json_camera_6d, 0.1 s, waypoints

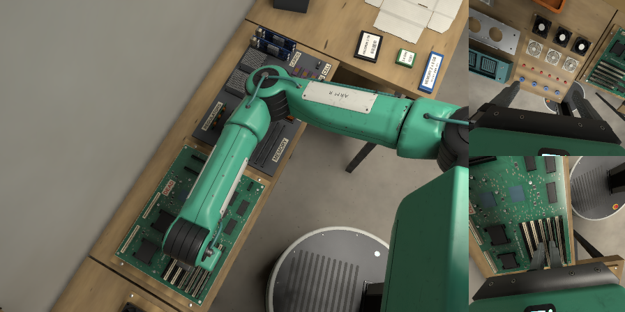R -84 229 897, 1 34 94, 88 45 -17, 11. L -170 449 642, 1 35 94, 27 -90 33, 110. Base. Camera 981, 0 -35 -94
{"right": {"position": [-0.084, 0.229, 0.897], "rotation": [0.480, -0.826, 0.296, 0.877, 0.447, -0.174], "gripper": 0.011}, "left": {"position": [-0.170, 0.449, 0.642], "rotation": [-0.962, -0.253, 0.099, 0.272, -0.903, 0.333], "gripper": 0.110}, "base": [0.000, 0.000, 0.000]}

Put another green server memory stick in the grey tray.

{"right": {"position": [-0.092, 0.249, 0.898], "rotation": [0.480, -0.823, 0.304, 0.877, 0.449, -0.170], "gripper": 0.011}, "left": {"position": [-0.170, 0.448, 0.642], "rotation": [-0.962, -0.253, 0.099, 0.272, -0.902, 0.334], "gripper": 0.110}, "base": [0.000, 0.000, 0.000]}
